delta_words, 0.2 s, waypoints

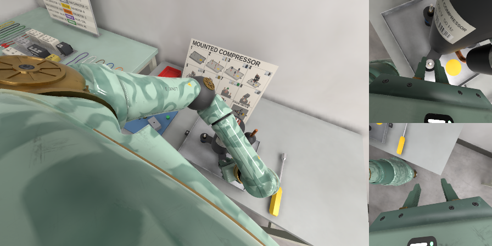R 564 351 -202, -5 95 32, 99 1 11, 52. L 165 591 170, -18 85 50, 94 0 35, 21. Base. Head 44 59. Camera 665, 0 86 51, 100 0 0

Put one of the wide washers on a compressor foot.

R right 0 tipaway 0 L left 1 away 1 tipnear 1 open 15 B500500500 E499500
